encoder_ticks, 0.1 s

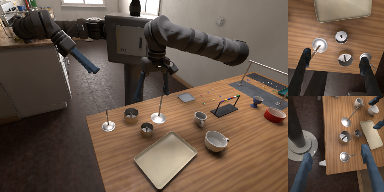R joints 86 63 -71 127 -83 83 -98, 374 -118 246, -10 64 -76, 70 59 41, 124. L joints 93 44 -77 117 -127 128 -119, 443 174 204, -1 0 -100, 54 -84 0, 124. Camera 946 204 553, -81 -10 -58, -17 98 6
3026,2770,1245,3494,1108,2990,931,124,3107,2553,1168,3374,606,3507,689,124

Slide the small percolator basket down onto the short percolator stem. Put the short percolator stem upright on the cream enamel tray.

2931,2833,1249,3512,1143,2852,1007,107,3071,2548,1170,3360,578,3487,742,116
